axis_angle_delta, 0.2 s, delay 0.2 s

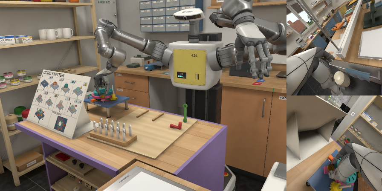R 557 -319 985, -1 -1 -100, 18 -98 1, 15, tips 15 29 134, 17 72 136, 7 47 80, -11 43 71. L 682 464 1194, 0 0 -100, -72 -69 0, 104, tips 9 10 133, 25 -112 135, 7 -113 135, -11 -113 131. Base. Camera 1480 651 1362, -77 -57 -30, -58 81 -5

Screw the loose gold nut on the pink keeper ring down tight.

right position: 0.1 -0.1 0.1; rotation: 0.01 0.00 1.00 40.7; gripper: 0.2; thumb: 0.1 0.9 0.0; index: 0.0 -0.9 -0.1; middle: 0.0 0.0 0.0; ring: 0.0 0.0 0.0
left position: -0.1 0.0 0.1
base: 0.0 0.0 0.0
